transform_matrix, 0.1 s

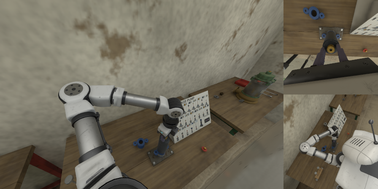R 431 -274 229, 0 1 -100, 27 -96 0, 37. Base. Camera 248 -38 730, 71 -35 -61, -44 -90 0
matrix: 0.962 0.272 0.001 0.431 0.272 -0.962 0.005 -0.274 0.002 -0.005 -1.000 0.229; gripper: 0.037
base: 0.000 0.000 0.000

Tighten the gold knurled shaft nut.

matrix: 0.782 0.623 -0.001 0.431 0.623 -0.782 0.005 -0.274 0.002 -0.005 -1.000 0.230; gripper: 0.000
